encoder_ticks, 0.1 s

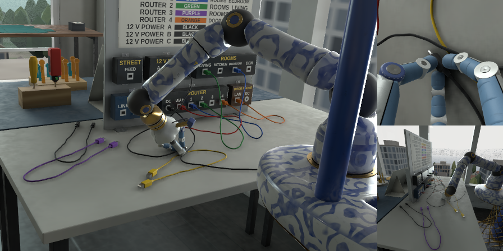R joints -23 66 33 83 106 -82 151, 516 210 816, 30 -64 -71, -32 63 -71, 11, tips 0 -13 147, 13 5 146, -14 5 146. Torso joints 540. Base. Camera -624 746 1315, 85 -42 -32, -42 -90 7
1786,2801,2422,2998,3256,1116,3767,11,0,-13,147,13,5,146,-14,5,146,540,0,0,2048

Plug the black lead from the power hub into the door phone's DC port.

1786,2804,2421,2998,3255,1117,3767,9,0,-9,147,10,6,146,-12,7,146,540,0,0,2048
